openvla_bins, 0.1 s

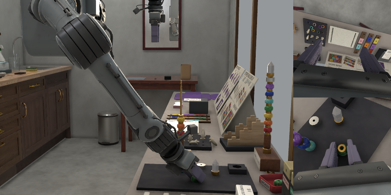R 151 236 1155, 57 61 55, 62 12 -78, 27. L 40 -268 1762, 0 99 16, 9 -15 98, 94. Base. Camera 1242, 0 -99 -15

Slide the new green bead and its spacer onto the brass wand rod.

128 128 128 128 128 128 0 128 128 128 128 128 128 255 128 128 128
